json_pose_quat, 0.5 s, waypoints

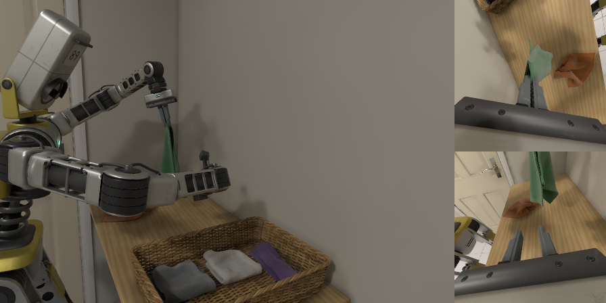R 467 -125 202, -17 90 -41, 98 18 0, 30. L 476 125 386, 20 -19 -96, -84 48 -27, 3. Base. Camera 180 -1028 532, 43 88 -21, 90 -43 4
{"right": {"position": [0.467, -0.125, 0.202], "rotation": [0.418, -0.539, -0.645, -0.345], "gripper": 0.030}, "left": {"position": [0.476, 0.125, 0.386], "rotation": [0.039, -0.494, 0.858, -0.135], "gripper": 0.003}, "base": [0.000, 0.000, 0.000]}

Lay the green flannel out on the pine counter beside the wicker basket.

{"right": {"position": [0.495, -0.002, 0.251], "rotation": [0.358, -0.603, -0.621, -0.351]}, "left": {"position": [0.476, 0.124, 0.386], "rotation": [0.039, -0.495, 0.858, -0.135], "gripper": 0.000}}
